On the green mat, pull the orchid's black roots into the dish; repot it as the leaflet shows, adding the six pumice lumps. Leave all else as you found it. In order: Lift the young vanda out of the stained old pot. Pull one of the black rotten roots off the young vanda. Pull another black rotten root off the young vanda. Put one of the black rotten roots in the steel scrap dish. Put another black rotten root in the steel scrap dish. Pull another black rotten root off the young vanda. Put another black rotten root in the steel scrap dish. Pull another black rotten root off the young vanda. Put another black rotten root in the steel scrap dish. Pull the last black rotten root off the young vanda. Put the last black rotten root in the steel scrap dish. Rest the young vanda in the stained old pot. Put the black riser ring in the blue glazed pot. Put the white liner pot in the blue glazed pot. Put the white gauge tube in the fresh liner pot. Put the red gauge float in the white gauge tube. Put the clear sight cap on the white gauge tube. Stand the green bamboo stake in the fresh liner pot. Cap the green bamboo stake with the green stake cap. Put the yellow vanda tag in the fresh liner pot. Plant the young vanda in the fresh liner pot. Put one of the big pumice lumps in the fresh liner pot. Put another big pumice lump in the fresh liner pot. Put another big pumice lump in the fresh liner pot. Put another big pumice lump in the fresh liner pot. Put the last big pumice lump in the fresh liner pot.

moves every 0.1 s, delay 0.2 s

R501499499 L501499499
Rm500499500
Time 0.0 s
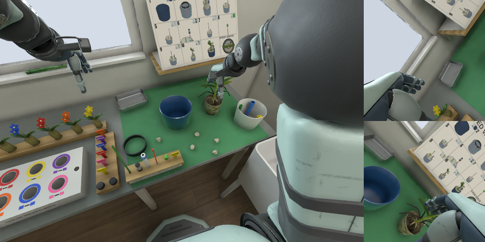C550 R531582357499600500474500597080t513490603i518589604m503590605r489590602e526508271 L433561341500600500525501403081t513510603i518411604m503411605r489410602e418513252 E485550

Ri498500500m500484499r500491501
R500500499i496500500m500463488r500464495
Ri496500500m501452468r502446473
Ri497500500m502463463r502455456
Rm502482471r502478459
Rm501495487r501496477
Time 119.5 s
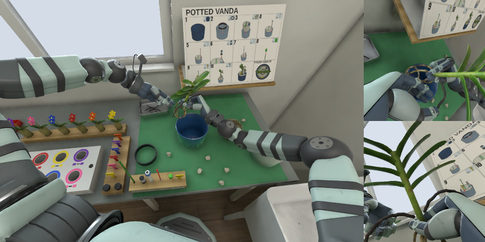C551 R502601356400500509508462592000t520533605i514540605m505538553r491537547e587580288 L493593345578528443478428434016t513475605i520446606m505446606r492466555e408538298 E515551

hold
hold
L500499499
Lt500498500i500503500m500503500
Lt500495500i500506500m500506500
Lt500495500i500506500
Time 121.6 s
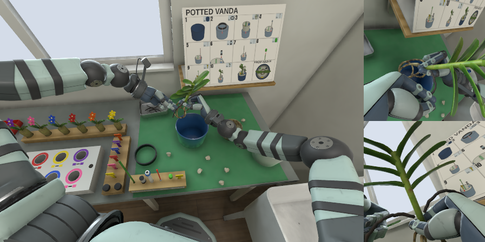C551 R502601356400500509508462592000t520533605i514540605m505538553r491537547e587580288 L494592340578528444478428434000t512465604i520459605m505457604r492465551e406537295 E515551

L498493490
L498493490
hold
L500498497
hold
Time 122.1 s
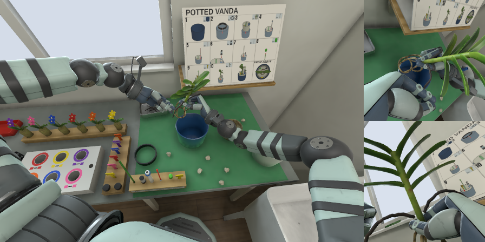C551 R502601356400500509508462592000t520533605i514540605m505538553r491537547e587580288 L493589335578528444478428434000t512465604i520459605m505457604r492465551e403536291 E515551

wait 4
Lt501498500i499500500m499500500
R501498498 L499498500t501502500i501494501m500496501r500501502
L490495506t500508501i501489501m500491501r500501504
L481494514t500509500i501488501m500490500r500501504
L482500525i500488500m500493500
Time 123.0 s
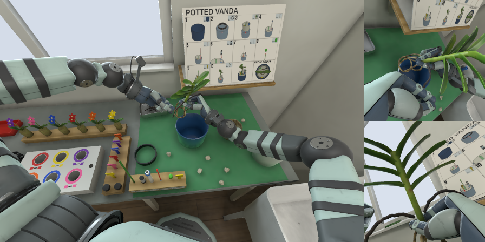C551 R502601356400500509508462592000t520533605i514540605m505538553r491537547e587580288 L492588336578528444478428434000t512466604i520457606m505455605r492466552e402536291 E515551

L490507531i500495499
L503512521
L514512506
L511506498
L504501496
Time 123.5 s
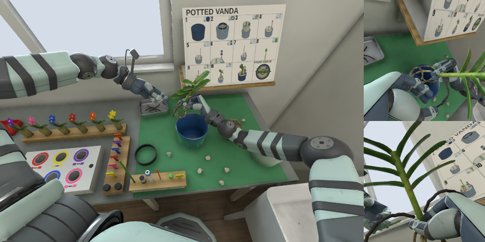C551 R502601356400500509508463592000t520533605i514540605m505538553r491537547e587580287 L487591347578528443478428435015t512474604i520446605m505447605r492466555e407538296 E515551

hold
hold
hold
hold
L509502493500500501500
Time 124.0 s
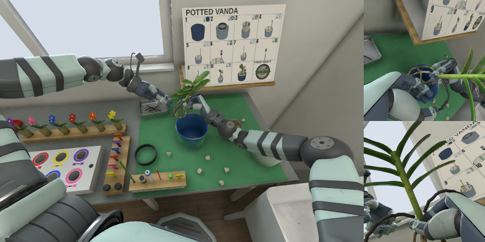C551 R502601356400500509508462592000t520533605i514540605m505538553r491537547e587580288 L489592347578528444478428434015t512475604i520447605m505447605r492466555e407538297 E515551

L517505487
L519506486
L516505488
L509502492
L503500496
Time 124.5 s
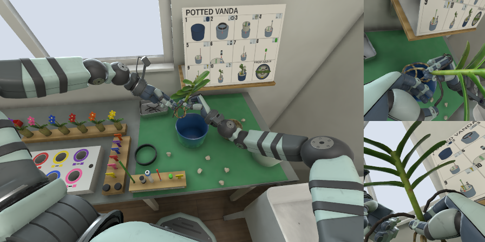C551 R502601356400500509508462592000t520533605i514540605m505538553r491537547e587580288 L495595343578528443478428434015t512475604i520447605m505447605r492466555e409537298 E515551

hold
hold
Lt500497500i500504500m500503500
Lt500495500i500505500m500505500
Li500506500
Lt500496500i499506500m500505500
